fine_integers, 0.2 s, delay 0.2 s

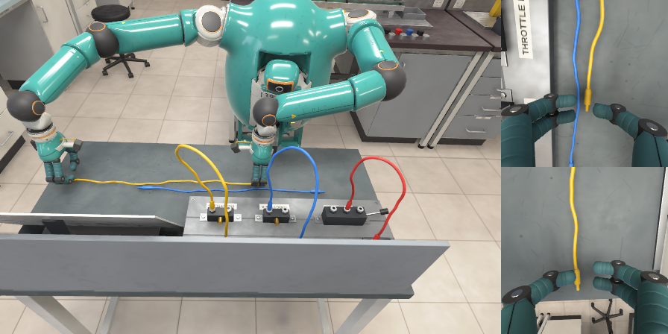R 429 -613 46, 0 7 -100, 100 1 0, 21, tips 0 -20 130, 12 19 131, -12 18 131. L 413 -77 46, 0 -4 -100, -100 -3 0, 20, tips 0 19 129, 12 -18 131, -12 -18 131. Base. Camera 1023 -128 704, -70 3 -71, 0 100 5
42948,-61305,4643,-21763,-21898,-780,2089,0,-1967,12972,1151,1857,13082,-1152,1807,13053,41348,-7662,4583,22296,-21653,454,2031,0,1924,12911,1151,-1802,13070,-1152,-1833,13051,0,0,0

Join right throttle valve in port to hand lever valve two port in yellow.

42208,-63433,3525,-22090,-22295,38,2120,0,-2048,13021,1152,1849,13090,-1151,1864,13054,40957,-7675,3392,22642,-21981,-365,2025,0,1995,12967,1151,-1855,13075,-1152,-1921,13105,-21,23,4
